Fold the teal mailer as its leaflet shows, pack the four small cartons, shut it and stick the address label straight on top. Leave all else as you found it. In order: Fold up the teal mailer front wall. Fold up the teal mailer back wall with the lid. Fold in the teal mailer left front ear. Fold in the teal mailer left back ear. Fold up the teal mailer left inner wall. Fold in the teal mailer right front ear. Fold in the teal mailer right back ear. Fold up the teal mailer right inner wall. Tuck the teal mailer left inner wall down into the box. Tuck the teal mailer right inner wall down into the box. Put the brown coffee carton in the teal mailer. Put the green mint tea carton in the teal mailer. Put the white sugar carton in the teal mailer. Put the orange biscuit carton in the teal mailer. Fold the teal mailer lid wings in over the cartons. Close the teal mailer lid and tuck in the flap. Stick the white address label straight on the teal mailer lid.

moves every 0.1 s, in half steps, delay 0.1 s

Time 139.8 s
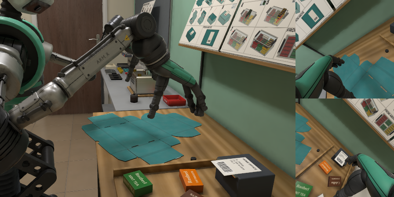C516 R518550395499600500593501537096t515488623i521606624m504606625r487607622l472604602e440542339 L496549492500600500407500463096t515512623i521394624m504394625r487393622l472396602e431549539

hold
B499504498
B498514493
B496527485
B494539479
B493548475
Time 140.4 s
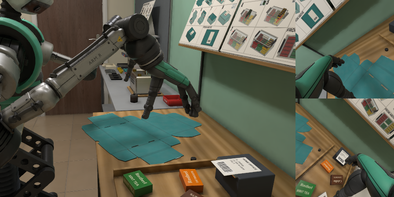C516 R513550397499600500594501535096t515488623i521606624m504606625r487607622l472604602e435542343 L494549494500600501406500466096t515512623i521394624m504394625r487393622l472396602e430549543

L495498505 B493552473
B493551473
B493546475
B494538480
R500500496 B496526486
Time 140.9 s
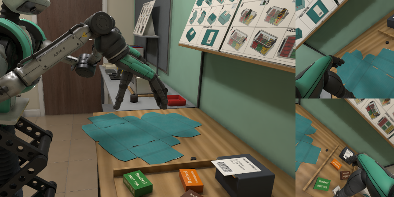C516 R495550409500600499597501526096t515488623i521606624m504606625r487607622l472604602e412542360 L485549507500600500403500475096t515512623i521394624m504394625r487393622l472396602e426549560

hold
hold
hold
hold
hold
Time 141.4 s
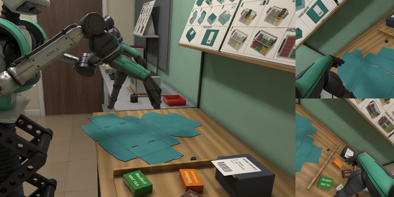C516 R493550409499600500597501524096t515488623i521606624m504606625r487607622l472604602e407542365 L484549508500600501403500476096t515512623i521394624m504394625r487393622l472396602e426549564

hold
hold
hold
hold
hold
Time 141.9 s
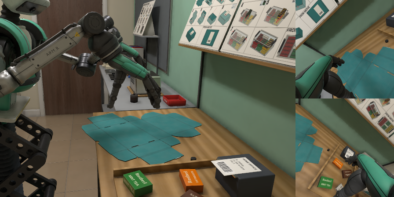C516 R492550410499600500597501524096t515488623i521606624m504606625r487607622l472604602e407542365 L484549509500600500403500476096t515512623i521394624m504394625r487393622l472396602e426549564

hold
Lm500501500
Li498500500m500515500r500508501l500501501
Li496500500m500547485r500538496l502520507
Li495500500m501556465r502563471l505552499
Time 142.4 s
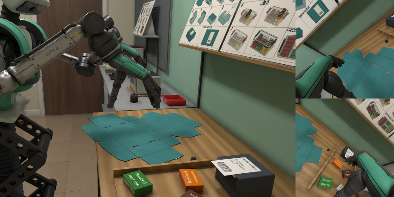C516 R492550410499600500597501524096t515488623i521606624m504606625r487607622l472604602e407542365 L484549509500600500403500476096t515512623i520394624m504402625r488398622l472397603e426549564

Lm502543453r502555450l507563472
Li498500500m502519463r502529451l505543452
Lr501506472
Ll500500481
Lr501499497
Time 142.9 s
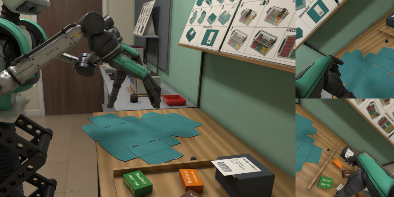C516 R492550410499600500597501524096t515488623i521606624m504606625r487607622l472604602e407542365 L484549509500600500403500476072t515512623i516395624m506456575r490460569l478461563e426549564

Re505508505 Lr500500498l501500498
Re509520509
Re514530516 Lr500500499
Re518538520
Re519538522
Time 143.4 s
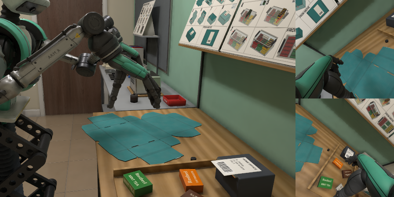C516 R492550410499600500597501524096t515488623i521606624m504606625r487607622l472604602e409546367 L484549509500600500403500476072t515512623i516395624m506457575r490460566l479461560e426549564

R507510513498498500500t500505501i500495501m500494500r500495500l500496502e520526518 L502510502500504500500t500495501i500505501
R522524537496492502500t500511501i500489501m500489500r500489500l500492504 L507524507500508502500t500489501i500511501e491496525
R532534556496488502500t500511501i500488501m500488500r500488500l500492504 L511538511500512504500t500489501i500512501e486498535
R535538563496486502500t500513500i500488500m500488500r500488500e532480504 L512542514500514504500t500489500i499513496e484506530
R535540563496486502500t500512500i500489500m500488500r500488500l501494503e539490513 L511544513500514504500t500490495i499513488
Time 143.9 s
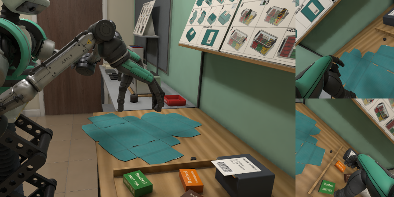C516 R497555418499600497595502530081t515499624i521594626m504595625r488595622l472597606e414548370 L485554510499600501402499482055t515502624i516406625m506457575r490460566l479461560e424549568

R537540563496486502500t500512500i500489500m500488500r500488500l501490503e544498519 L511542511500514504500t500488488i501513483
R537540561496486500500t500513500i500489500m500488500r500488500l500486502 L511542511500514504500t501487486i501506491
R537542563496486500500t500512500i500488500m500488500r500488500l500485501 L511544511500514504500t500492497i501504501m500500498r500500499l500500499
R537540563498486500500t500510500i500488500m500488500r500488500l500489500 L511542511500514502500t499500497i500501497m500500499r499500500
R535540565496486500500t500508500i500495500m500495500r500495500l500495500 L511542511500514502500t499500497i499501499r499500500
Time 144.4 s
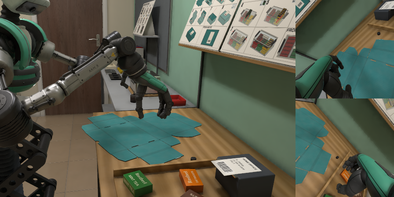C516 R506565434497600492590506542044t515517624i521576626m504576625r488577622l472579609e425549376 L488565513495600501400495495031t516485614i516421613m506457574r490460566l479461560e420553572

R535540565496486500500t500502500i500496500m500495500r500496500l500495500 L511542511500514502500t500491494i500507497m500500499r500500498l500500499
R535540565496486502500t500503500m500498500r500498500 L511542511500514504500t500500497i500499498m500500501r501500500l500500501
R537540563496486502500i500496499 L511542511502514504500t500499501i500501499m500500501l501500500
R537540563496486500500t501510498i500493499m500497499 L511542511502514504500t501494498i501506495m500500498r500499498l500499498
R535538565496486500500t500501500i500499500m500499500 L511544511500514502500t501501497i500498499m500500501r500500501l501500500e486518502
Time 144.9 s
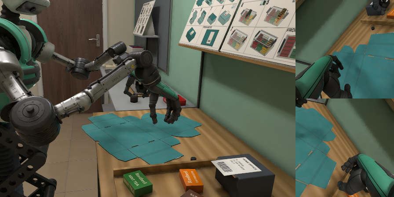C516 R515576450497599488584509553032t515523624i521569625m504570625r488571622l472573609e437555389 L491576516492600503401491508028t515483610i516424609m506457574r491460566l479461559e416556575

R535538565496486500500i500502500 L511542511500514502500m500500501l500500501e486518502
R535540563496486500500 L511542511500514504500
R535540563496486500500i500502500m500501500 L511542511500514504500
R535540563496486502500 L511542511500514502500
R537538565496486502500 L509542511500514502500
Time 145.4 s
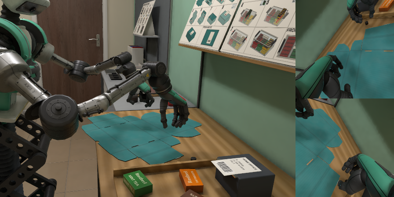C516 R524586467498599483577512563031t515524624i521570625m504570625r488570622l472573609e445558404 L494588519489599504403488520030t516484607i516422608m506457575r490460566l479461560e413560575

R535540565496486500500 L511542511500514504500
R535540565496486500500 L511542511500514504500
R535540563496486500500 L511542509500514502500
R535538563496486500500 L511542511500514502500
R526530549498490500500 L507534509500510502500
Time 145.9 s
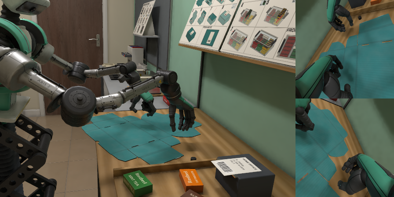C516 R533596483499598479568516572031t515524624i521570625m504570625r488570622l472573609e452556423 L497599522487599505407486533030t516484607i516422608m506457575r490460566l479461560e412561575

R513516526 L504516504
L500502500500502500500
hold
hold
hold
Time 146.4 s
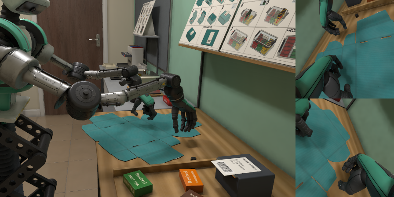C516 R536600488499598478565517574031t515524624i521570625m504570625r488570622l472573609e454554431 L497602523486599506408484536030t516484607i516422608m506457575r490460566l479461560e412562575

R501530506500498500500 L500526500
R501556508 L498550498
R499556508 L498550498
R500532502 L500530498
R498522500 L500520500
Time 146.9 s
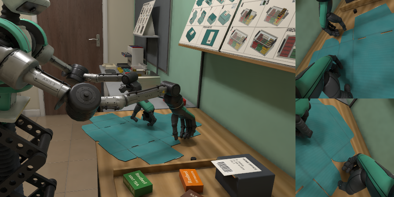C516 R536609489499598478565517574031t515524624i521570625m504570625r488570622l472573609e453556433 L497610522485599506408484536030t516484607i516422608m506457575r490460566l479461560e411564574

R498518500 L498518500
R498516498 L498512500
L500506500
Ri501502501
Ri501503502
hold
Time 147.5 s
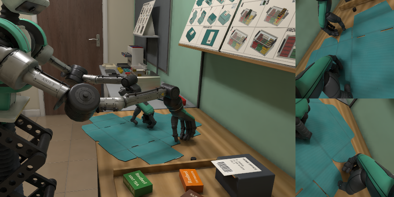C516 R536610490501598479565515575030t515524624i520568624m504570625r488570622l472573609e453557433 L497613522486599505408485536029t516484607i516422607m506457575r490460566l479461560e410565573

R491508491i501504502 L500500500i500499501
R484504486i501505501 L500498500
R476504479498508502500 L500498500
R471506474498516502500i501501500
R471506474498522502500
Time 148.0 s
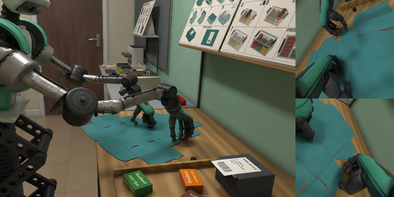C516 R533609487500598479568515572033t515524624i521573626m504570625r488570622l472573609e452559429 L497612522486599506408485536030t516484607i516422607m506457575r490460566l479461560e410565573

R471508476498522504500i501498500 Li499499501
R471508476498522504500i500497500
R468508478498522504500i500496500
R468508478498524502500
R468508480498524502500i500496499 Li500499500
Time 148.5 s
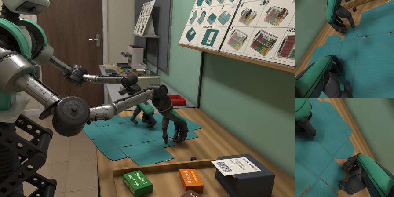C516 R526609483496598480579515560033t515524624i522573626m504570625r488570622l472573609e447564422 L497612522486599506408485536030t516484607i516422608m506457575r490460566l479461560e410565573

R468508480498522502500i500496499
R470506484498520504500
R479506489498514504500
hold
hold
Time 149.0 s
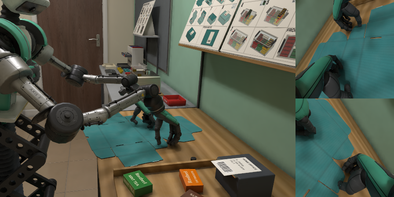C516 R520609479493598481588515544031t515524624i521569625m504570625r488570622l472573609e443567417 L497612522486599506408485536030t516484607i516421608m506457575r490460566l479461560e410565573

Ri499498500
hold
R496504496 L500504500
Ri500499500 L502506500
R498504496 L508506503
L515506506
L521504511i499498501
